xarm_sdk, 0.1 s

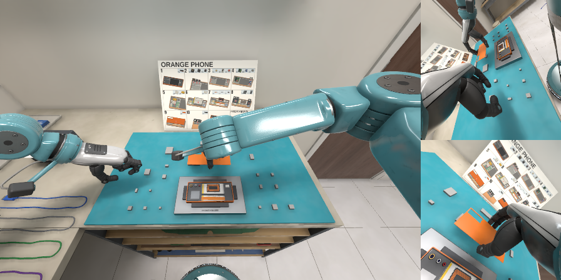R 462 1 88, 2 1 -100, 100 1 2, 57, tips 15 10 124, 21 82 126, 4 82 125. L 382 246 95, 0 0 -100, -43 90 0, 14, tips 17 -27 106, 18 -67 108, 6 -43 74. Base. Head 0 46. Camera 168 0 466, 70 0 -72, 0 -100 0
right.set_servo_cartesian([461.6, 0.8, 88.4, 178.6, -0.3, 90.8])
right.set_gripper_position(504)
right.move_thumb(15.2, 10.1, 124.4)
right.move_index(21.1, 82.2, 125.6)
right.move_middle(3.9, 81.9, 125.5)
left.set_servo_cartesian([381.6, 246.2, 94.6, 179.9, 0.0, -154.5])
left.set_gripper_position(120)
left.move_thumb(17.4, -26.8, 106.4)
left.move_index(17.5, -67.3, 107.9)
left.move_middle(6.4, -43.4, 74.2)
base.move(0.0, 0.0, 0.0)
head.move(0.0, 45.8)

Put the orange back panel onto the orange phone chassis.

right.set_servo_cartesian([411.0, -0.8, 86.9, 179.1, -0.2, 91.0])
right.set_gripper_position(374)
right.move_thumb(15.1, 13.2, 124.4)
right.move_index(21.1, 81.2, 125.6)
right.move_middle(3.9, 80.6, 125.3)
left.set_servo_cartesian([381.6, 246.1, 95.0, 179.9, 0.1, -154.5])
left.set_gripper_position(121)
left.move_thumb(17.4, -26.9, 106.4)
left.move_middle(6.3, -43.3, 75.1)
